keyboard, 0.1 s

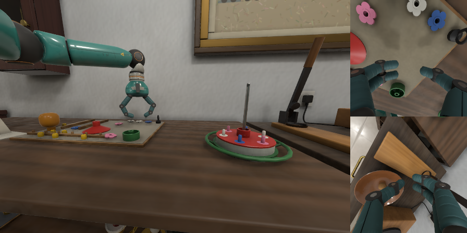R 520 -16 294, -13 92 38, -53 -39 75, 15, tips 0 -17 145, 12 16 147, -12 16 147. L -152 88 481, 2 100 -8, 93 1 36, 40, tips 0 30 130, 12 -27 131, -12 -27 131. Base. Head 31 10. Camera 144, 0 17 99, 100 0 0

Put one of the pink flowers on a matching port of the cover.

R> x1 L> a22 f2 w11 i1 e5 x6 index 0 6 -2 middle 0 5 -2
